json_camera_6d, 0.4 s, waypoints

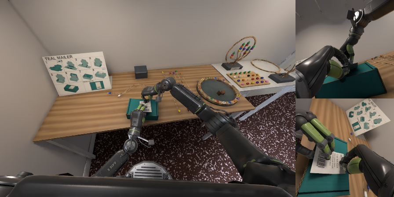R -10 19 684, -8 62 78, -93 -33 17, 0, tips 15 43 124, 24 50 125, 6 50 125, -10 43 56, -22 42 51. L -18 71 621, 32 -35 88, 10 94 34, 15, tips 15 -33 124, 23 -63 125, 6 -64 124, -10 -42 58, -22 -41 53. Base. Head 2 50. Camera 1417, 0 -64 -77
{"right": {"position": [-0.010, 0.019, 0.684], "rotation": [-0.360, 0.712, -0.602, -0.929, -0.330, 0.165], "gripper": 0.000, "thumb": [0.015, 0.043, 0.124], "index": [0.024, 0.050, 0.125], "middle": [0.006, 0.050, 0.125], "ring": [-0.010, 0.043, 0.056], "little": [-0.022, 0.042, 0.051]}, "left": {"position": [-0.018, 0.071, 0.621], "rotation": [0.942, 0.025, -0.335, 0.095, 0.936, 0.338], "gripper": 0.015, "thumb": [0.015, -0.033, 0.124], "index": [0.023, -0.063, 0.125], "middle": [0.006, -0.064, 0.124], "ring": [-0.010, -0.042, 0.058], "little": [-0.022, -0.041, 0.053]}, "base": [0.000, 0.000, 0.000], "head": [0.036, 0.874]}

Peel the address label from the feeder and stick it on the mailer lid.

{"right": {"position": [-0.009, 0.020, 0.685], "rotation": [-0.368, 0.712, -0.598, -0.926, -0.337, 0.169], "gripper": 0.000, "thumb": [0.015, 0.049, 0.122], "index": [0.022, 0.046, 0.123], "middle": [0.006, 0.046, 0.123], "ring": [-0.010, 0.043, 0.057], "little": [-0.022, 0.042, 0.052]}, "left": {"position": [-0.019, 0.101, 0.592], "rotation": [0.941, 0.025, -0.336, 0.095, 0.937, 0.337], "gripper": 0.024, "thumb": [0.016, -0.025, 0.124], "index": [0.023, -0.064, 0.125], "middle": [0.007, -0.065, 0.126], "ring": [-0.010, -0.041, 0.063], "little": [-0.022, -0.040, 0.058]}, "base": [0.000, 0.000, 0.000], "head": [0.035, 0.874]}
